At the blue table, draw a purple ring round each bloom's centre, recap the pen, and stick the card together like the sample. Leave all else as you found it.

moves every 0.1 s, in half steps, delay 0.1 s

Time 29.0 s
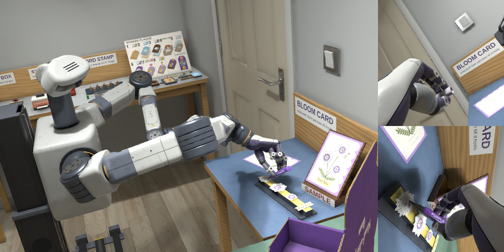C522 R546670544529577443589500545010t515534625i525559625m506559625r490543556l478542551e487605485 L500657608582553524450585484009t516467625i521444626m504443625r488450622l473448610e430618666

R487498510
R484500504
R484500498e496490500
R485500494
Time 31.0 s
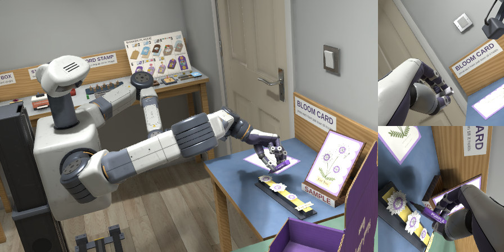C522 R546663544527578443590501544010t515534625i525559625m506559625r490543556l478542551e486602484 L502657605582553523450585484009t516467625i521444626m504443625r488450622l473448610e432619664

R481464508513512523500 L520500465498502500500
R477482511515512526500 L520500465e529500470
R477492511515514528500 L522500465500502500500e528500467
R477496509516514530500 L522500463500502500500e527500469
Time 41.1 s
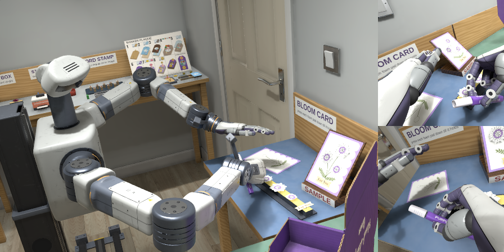C522 R521672554473563573595507530010t514534624i523559625m506559625r490543556l478542551e471634439 L526661575535582455411544511029t555396574i527357597m504347602r483355597l460377585e435612660

R494520497458488471500e514472516 L490484588491500507500e469490526
R494518497459488473500 L490484586491500507500e449466532
R496514496467490478500 L490484572491500505500e458462521
R496510496476494483500 L492488553492500503500e469468512
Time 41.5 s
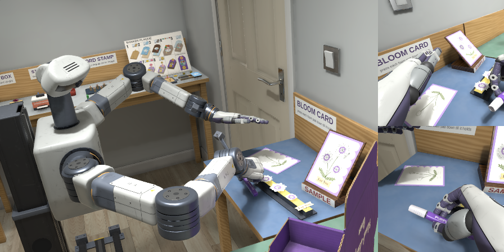C522 R520677552482585550593498537010t514534624i523559625m507558625r490543556l478542551e474629442 L523658592531580449409540508029t555396574i527357597m504347602r483355597l460377585e424607667

R498506498487496489500 L497496527
hold
hold
R500500500
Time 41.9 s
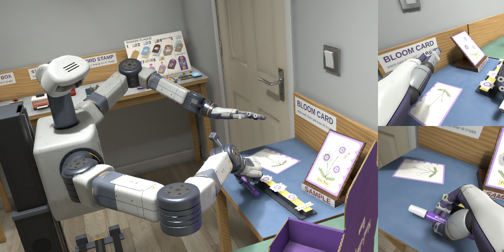C522 R520678551485589544592496539010t514534624i523559625m507558625r490543556l478542551e474628443 L523657595531579448409540507029t555396574i527357597m504347602r483355597l460377585e422605668

hold
hold
R496512504480512498500
R495524507459520495500
R497524508459516491500
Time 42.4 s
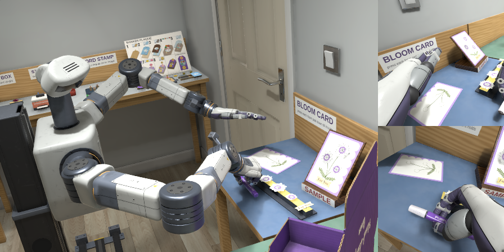C522 R520681551489594532595500533010t514534624i523559625m507558625r490543556l478542551e478627448 L523657595531580448409540507029t555396574i527357597m504347602r483355597l460377585e422605668

R499522506471506491500
R498518502485502496500
R500512500
hold
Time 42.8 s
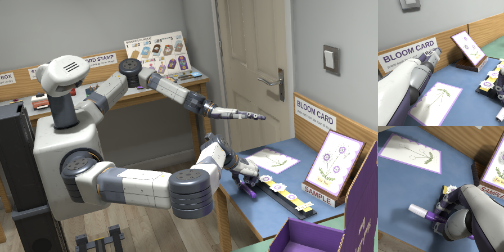C522 R520684552494598520596500529010t514534624i523559625m507558625r490543556l478542551e481626454 L523657595531580448409540507029t555396574i527357597m504347602r483355597l460377585e422605668

Rt503518494m499492496
hold
hold
Rt502514496i499494498m499494498
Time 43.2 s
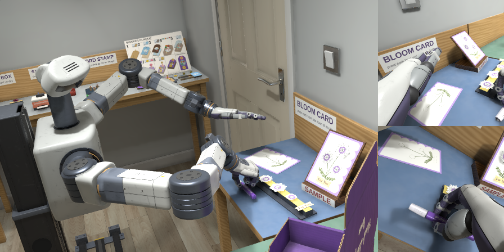C522 R520685552494598520596500530010t515534624i523559625m506558625r490543556l478542551e481626454 L523657595531580448409540507029t555396574i527357597m504347602r483355597l460377585e422605668

Rt501505499i500498499m500498499
Rt500499500i500501500m500501500
Rt500497500i500503500m500503500
Rt500495500i500505500m500505500
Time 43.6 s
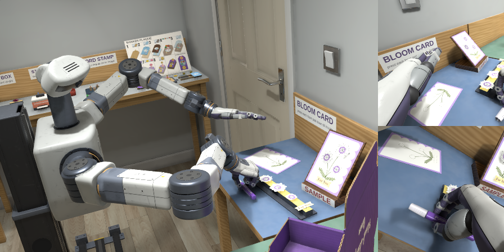C522 R520685552494598520596500530014t514531625i524561625m506560626r490543556l478542551e481626454 L523657595531580448409540507029t555396574i527357597m504347602r483355597l460377585e422605668

Rt500494500i500507500m500507500r500498504l500498504
Rt500497500i500504500m500505500r500499504l500499503
Rr500498507l501498506
Rl501500503
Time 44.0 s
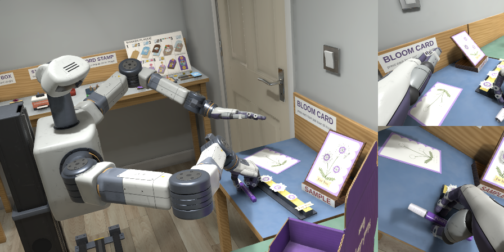C522 R520685552494598520596500530025t514527625i524566625m506566625r490541560l478540555e481626454 L523657595531580448409540507029t555396574i527357597m504347602r483355597l460377585e422605668

Rr500500504l500500503
R500500498498500498500r500500502l500500502
R500498496487500495500r500500502
R501496494479502494500r500500502
